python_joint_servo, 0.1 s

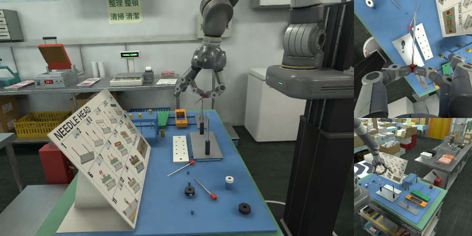R joints -35 10 -13 130 -21 43 46, 449 118 245, 11 -11 -99, 88 -46 15, 5, tips 0 -17 158, 30 95 176, 0 12 160, -30 99 175. Torso joints 883. Base. Camera 541 902 458, 1 -94 -35, -100 0 -3
arm.servo_j([-0.612, 0.177, -0.232, 2.271, -0.372, 0.753, 0.810])
arm.gripper.move(0.005)
arm.move_thumb(0.000, -0.017, 0.158)
arm.move_index(0.030, 0.095, 0.176)
arm.move_middle(0.000, 0.012, 0.160)
arm.move_ring(-0.030, 0.099, 0.175)
torso.move(0.883)
base.move(0.000, 0.000, 0.000)

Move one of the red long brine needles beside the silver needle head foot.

arm.servo_j([-0.679, 0.194, -0.255, 2.248, -0.383, 0.821, 1.122])
arm.gripper.move(0.000)
arm.move_thumb(0.000, -0.013, 0.155)
arm.move_middle(0.000, 0.006, 0.156)
